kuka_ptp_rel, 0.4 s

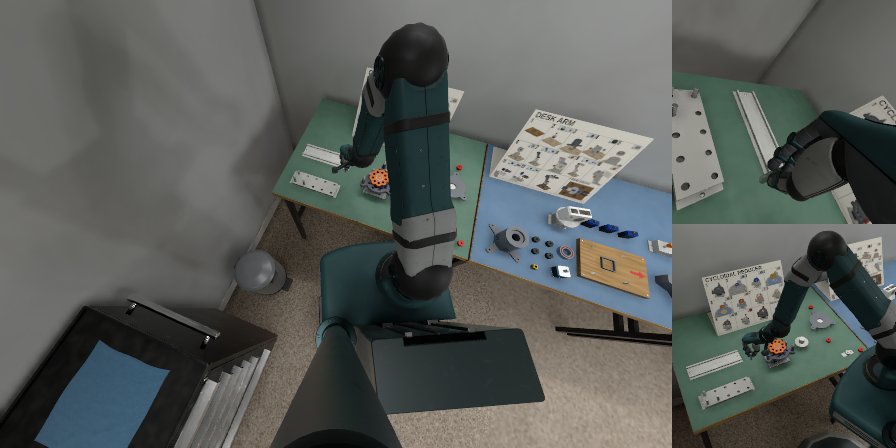R joints -9 43 124 -24 1, 540 94 163, 0 1 -100, 99 15 1, 0, tips 15 40 124, 24 54 125, 6 55 125. Torso joints 801. Base. Camera -4 169 926, 36 -2 -93, -7 -100 0

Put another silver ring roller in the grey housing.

PTP_REL {A1 9.49, A2 -2.49, A3 6.18, A4 -3.56, A5 -0.20}
GRIP(0.2)
